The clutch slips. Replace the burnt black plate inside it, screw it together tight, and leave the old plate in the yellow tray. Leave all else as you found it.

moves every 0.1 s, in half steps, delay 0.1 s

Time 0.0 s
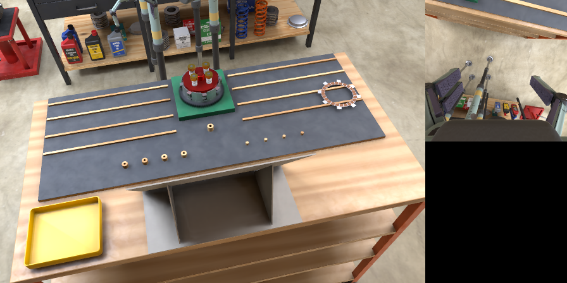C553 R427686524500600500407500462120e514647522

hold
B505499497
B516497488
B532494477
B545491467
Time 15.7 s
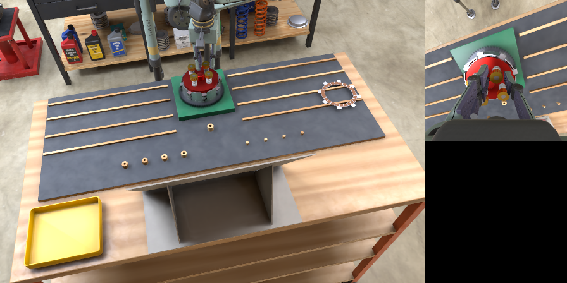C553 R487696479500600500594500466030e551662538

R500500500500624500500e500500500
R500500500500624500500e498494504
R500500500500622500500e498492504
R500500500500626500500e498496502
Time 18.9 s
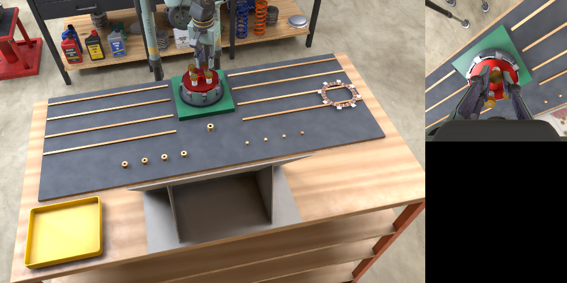C553 R488696479500600500598500483023e548652544

R498500498498374500500e500500500
R498500498500376500500e502504496
R498500498500374500500e502504496
R500500498498376500500e500502500
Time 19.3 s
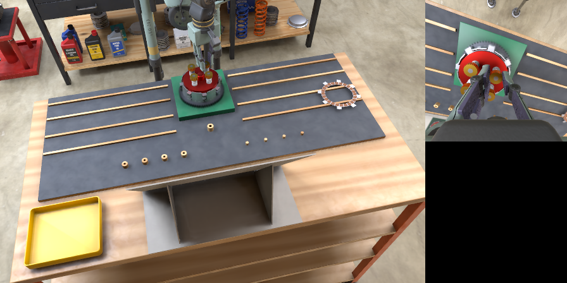C553 R488696479500600501582500558023e548652544

R500500498498376500500e500500502
R500500498500376500500e502504496
R500500498500382500510e500500498
R500500498500418500507e498496502
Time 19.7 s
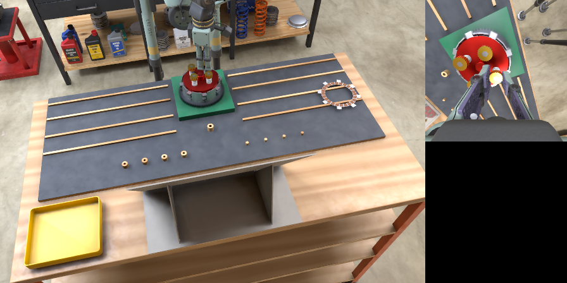C553 R487696479500600500507500600023e548653544

R500500500500468500500
R500500500500538500500
R500500500500592500500
R500500500500620500500e519556458
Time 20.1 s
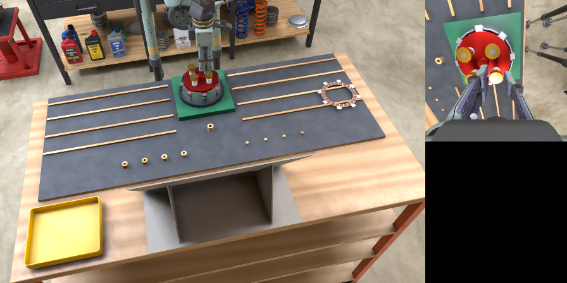C553 R487696479500600500503500600030e549654543

R500500500500624500500e508528478
R500500500500622500500e500500498
R500500500500622500500e498494502
R500500500500624500500e500498502
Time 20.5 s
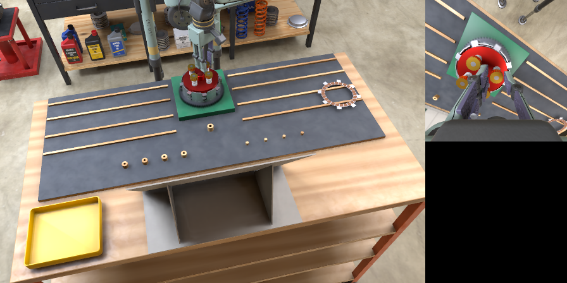C553 R488696479500600500586500552030e551660538

R500500500498624500500e500504498
R500500500498624500500e502506498
R500500500500622500500e502504498
R500500500500624500500e498498500
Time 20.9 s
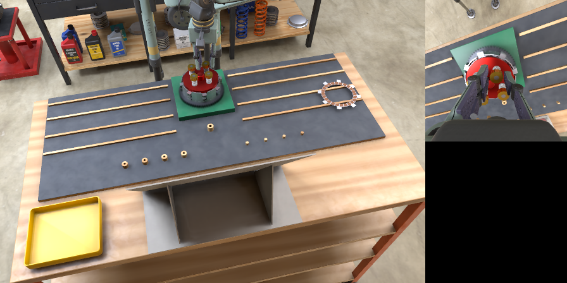C553 R487696479500600500597500477030e551661538

R500500500500624500500e498496502
R500500500500626500500e500498502
R500500500500624500500e500498502
R500500500500624500500e500498502
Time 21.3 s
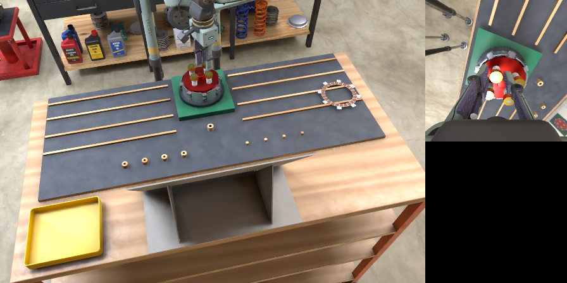C553 R487696479500600500533500406030e551661538

R500500500500626500500e500500500
R500500500500622500500e500502498
R500500500500624500500e502506496
R500500500500622500500e500496504
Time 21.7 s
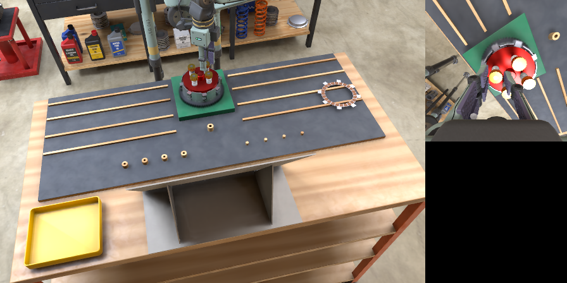C553 R487696479500600500447500415030e551661537

R500500500500624500500e500496504
R500500500500624500500e500500500
R500500500500626500500e500504496
R500500500500622500500e500502498
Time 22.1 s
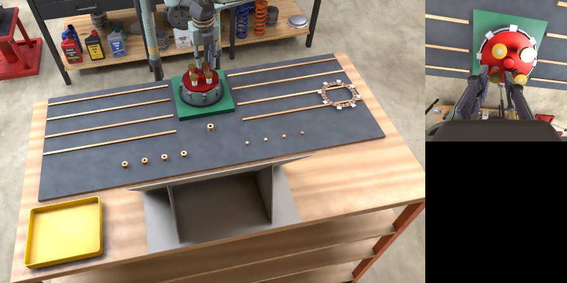C553 R487696479500600500401500489030e551661538

R500500500500616500482e506522484
R500500500500582500500
R500502500500538500500
R500500500500512500500
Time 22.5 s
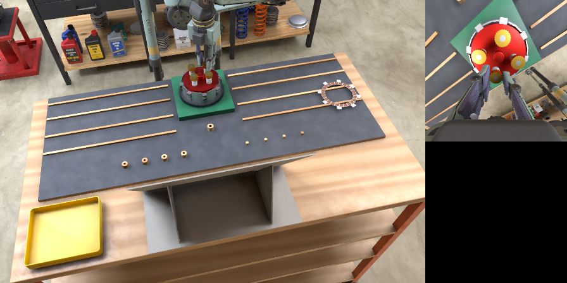C553 R488696479500600500411500546023e552666534

hold
hold
R500500500500450500500e491466526
R500500500500400500500
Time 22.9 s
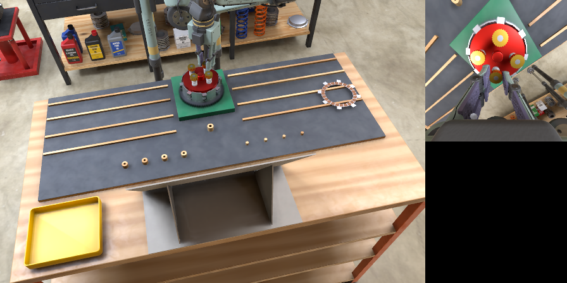C553 R488696479500600500407500537023e552664536

R500500500500376498500e475420558
R500500500500378500500e479444538
R500500500500376500500e490474518
R500500500500376500500e496492504
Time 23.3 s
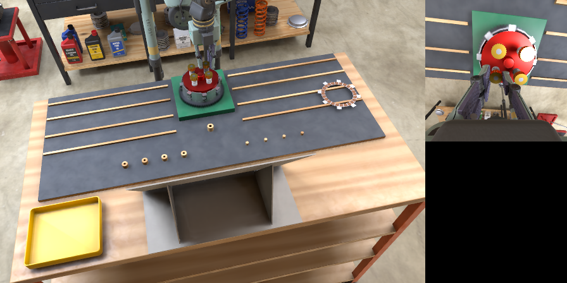C553 R488696479500600500413500450023e548653544

R500500500500378500500e500502498
R498500500500378500500e502504496
R498500500500376500500e500500498
R498500500500374500500e496492502
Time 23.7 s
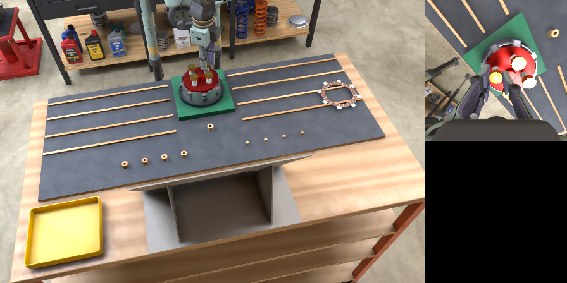C553 R488696479500600500484500401023e548653544

R498500500500376500500e500500498
R498500500500374500500e500502496
R498500500500378500500e498496500
R498500500500374500500e498494504
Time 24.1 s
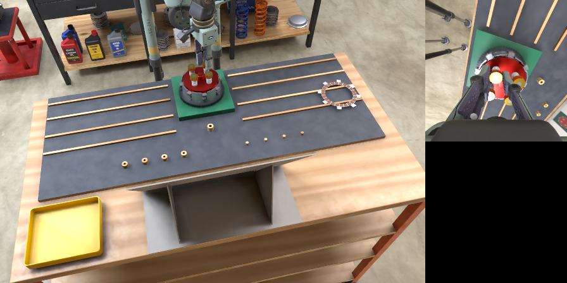C553 R488696479500600500566500425023e548652544

R498500498500374502500e500500498
R498500498500378502500e502504496
R498500498500378500500e502502498
R498500498500376500500e500500500
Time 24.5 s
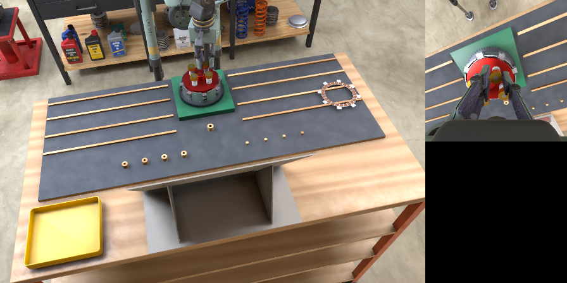C553 R488696479500600500600500506023e548652544

R498500498500376500500e500498502
R498500498500378500500e502504498
R498500498500374500500e502504496
R500500498500376500500e502502498
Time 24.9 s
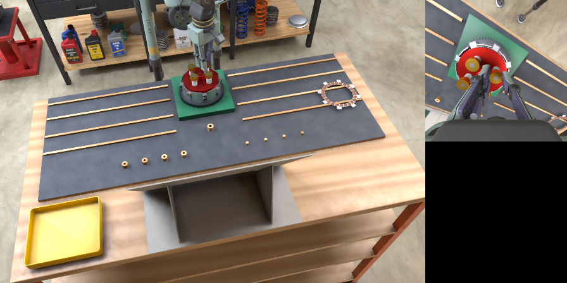C553 R488696479500600500559500581023e548652544

R500500498500374500500e502504496
R500500498500384500510e500502500
R500500498500420500507e498496502
R500500498500470500500
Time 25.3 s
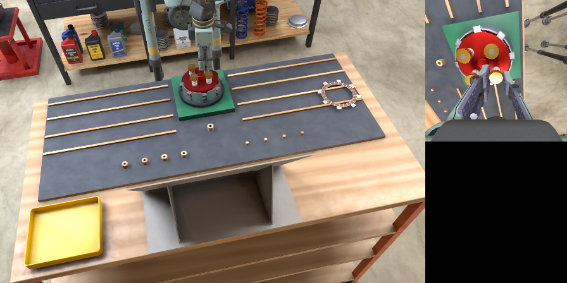C553 R488696479500600500485500599029e548652544

R500500500500538500500
R500502502500592500500
R500502500500620500500e519556460
R500500500500624500500e506522482
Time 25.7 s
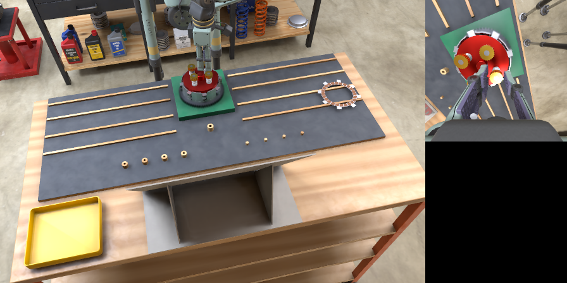C553 R488696479500600500534500594030e551660538

R500498500500624500500e500500498
R500500500500622500500e500498500
R500502500500624500500e500502498
R500500500498624500500e500504498
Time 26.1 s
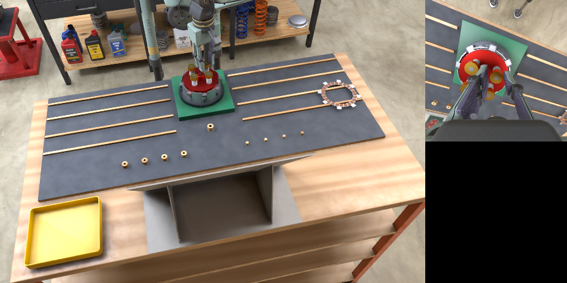C553 R488696479500600501595500532030e551661538

R500498500498626500500e502506496
R500500500500624500500e502506496
R500502500500622500500e498498500
R500500500500624500500e498494504
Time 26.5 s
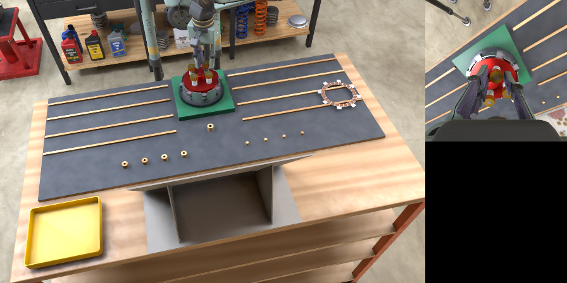C553 R488696479500600500585500447030e551661537

R500498500500626500500e498494502
R500500500500622500500e500500500
R500502500500624500500e500500500
R500500500500624500500e500500500
